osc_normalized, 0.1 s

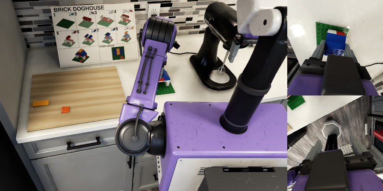R 360 -150 326, 0 0 -100, 0 -100 0, 94. L 583 125 79, 1 0 -100, 98 21 1, 63. Base. Camera -325 270 795, 72 -7 -69, -4 -100 7

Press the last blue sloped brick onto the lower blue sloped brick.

[0.000, 0.000, 0.000, 0.000, 0.000, 0.000, -1.00, 0.000, 0.000, 0.010, 0.004, 0.002, 0.000, -0.59, 0.000, 0.000, 0.000]
